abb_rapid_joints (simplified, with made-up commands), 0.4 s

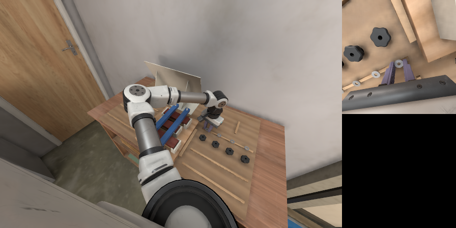R joints -47 100 100 110 84 77 -31, 709 -52 32, 0 0 -100, 50 87 0, 22. Torso joints 618. Base. Camera 246 26 590, 66 22 -72, 32 -95 0
MoveAbsJ [-47.5,99.8,100.4,109.7,84.1,76.7,-30.8], v10, fine, tool0;
g_MoveTo 21.7;
Set_torso [617.7];
Set_base [0.0,0.0,0.0];

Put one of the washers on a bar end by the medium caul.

MoveAbsJ [-47.6,101.1,99.1,109.8,82.5,78.0,-30.4], v20, fine, tool0;
g_MoveTo 17.8;
Set_base [0.0,0.1,0.0];
